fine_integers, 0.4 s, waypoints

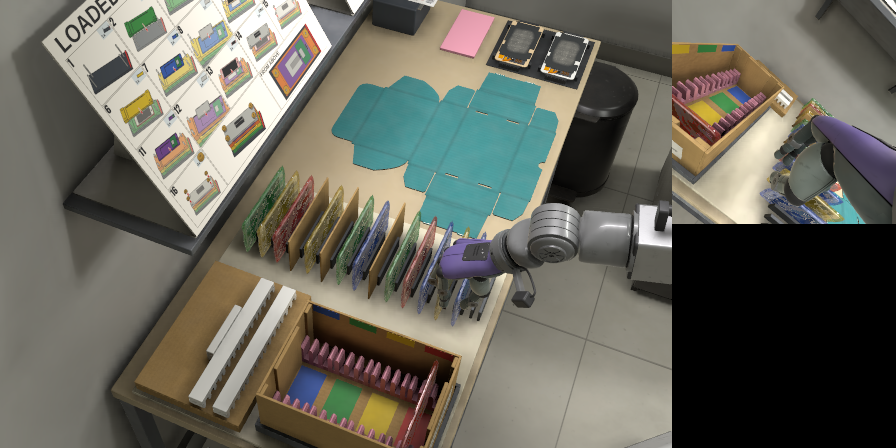R 618 284 143, 1 1 -100, 94 35 1, 16, tips 15 32 122, 24 63 123, 7 63 123, -8 31 78, -18 32 70. Base. Camera 292 946 1205, 42 -48 -77, -76 -65 0
61803,28379,14331,17920,25787,173,1628,1519,3206,12174,2360,6322,12296,684,6347,12256,-844,3127,7830,-1805,3220,7016,0,0,0

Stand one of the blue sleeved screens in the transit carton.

65405,17457,11614,18143,25680,58,1621,1537,3257,12200,2361,6339,12277,686,6353,12254,-844,3116,7783,-1778,3253,7038,-7,-12,-1
